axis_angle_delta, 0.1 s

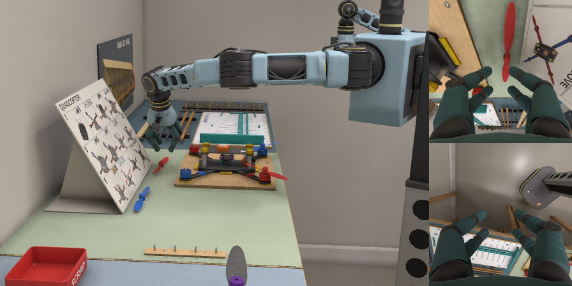R 327 -423 254, 0 0 -100, -70 71 0, 42, tips 19 -29 131, 19 29 131, -19 29 131, -19 -29 131. L 626 258 71, 12 -32 -94, 91 41 -2, 25, tips 19 20 132, 19 -21 131, -19 -21 131, -19 21 131. Base. Camera -367 1554 509, 51 -82 -26, -84 -54 2

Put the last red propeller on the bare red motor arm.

right position: -0.1 0.0 0.0; rotation: 0.99 0.15 0.06 0.1; thumb: 0.0 -0.1 0.1; index: 0.0 0.0 0.0; middle: 0.0 0.0 0.0; ring: 0.0 0.0 0.0
left position: 1.6 -0.7 -1.5; rotation: 0.40 -0.91 0.07 1.0; gripper: 2.5; index: 0.0 0.0 0.0; middle: 0.0 0.0 0.0; ring: 0.0 0.0 0.0
base: 0.0 0.0 0.0
